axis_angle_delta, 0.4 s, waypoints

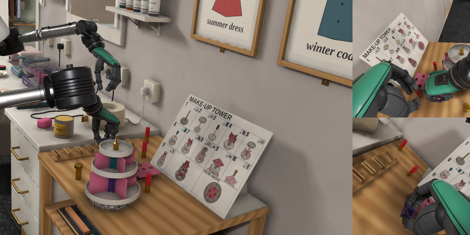R 525 80 859, 1 1 -100, 92 40 1, 16, tips 15 32 124, 24 62 125, 6 63 125, -10 41 58, -21 40 52. L 536 144 1031, -16 -25 -95, -83 56 -1, 13, tips 15 -33 124, 24 -61 125, 6 -61 125, -10 -41 66, -22 -39 60. Base. Camera 171 -1254 1432, 40 86 -32, 92 -38 11

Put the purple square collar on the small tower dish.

right position: -0.4 -7.7 6.7; rotation: -0.07 0.08 -0.99 5.5; gripper: 0.1; thumb: 0.2 1.7 -0.5; index: -0.1 -0.9 -0.3; middle: 0.0 -0.8 -0.3; ring: -0.1 0.2 -0.2; little: 0.0 0.2 -0.2
left position: 0.0 0.0 0.0; gripper: 1.3; thumb: 0.0 -0.1 0.0; index: 0.0 -0.1 0.0; ring: 0.0 0.0 -0.1; little: 0.0 0.0 0.0
base: 0.0 0.0 0.0
